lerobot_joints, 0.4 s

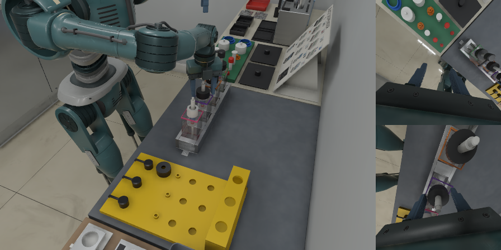R joints 90 2 -108 94 -91 73 147, 369 67 158, 0 0 -100, 82 58 0, 60. L joints 108 109 -90 135 -83 106 -126, 239 419 316, 1 1 -100, 47 -89 0, 56. Torso joints 469. Base. Camera 629 -689 740, -28 68 -68, 92 39 0
{"right_j1.pos": 89.9, "right_j2.pos": 1.6, "right_j3.pos": -107.6, "right_j4.pos": 93.8, "right_j5.pos": -91.4, "right_j6.pos": 72.6, "right_j7.pos": 147.3, "right_grip.pos": 54, "left_j1.pos": 108.1, "left_j2.pos": 109.2, "left_j3.pos": -90.2, "left_j4.pos": 134.7, "left_j5.pos": -82.7, "left_j6.pos": 106.0, "left_j7.pos": -125.8, "left_grip.pos": 51, "t1.pos": 468.7, "forward.pos": 0.0, "left.pos": 0.0, "turn_left.pos": 0.0}

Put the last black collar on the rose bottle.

{"right_j1.pos": 95.8, "right_j2.pos": 3.7, "right_j3.pos": -103.3, "right_j4.pos": 97.1, "right_j5.pos": -85.8, "right_j6.pos": 76.5, "right_j7.pos": 146.1, "right_grip.pos": 54, "left_j1.pos": 108.1, "left_j2.pos": 109.2, "left_j3.pos": -90.2, "left_j4.pos": 134.7, "left_j5.pos": -82.7, "left_j6.pos": 105.9, "left_j7.pos": -125.7, "left_grip.pos": 51, "t1.pos": 469.1, "forward.pos": 0.0, "left.pos": 0.0, "turn_left.pos": 0.0}
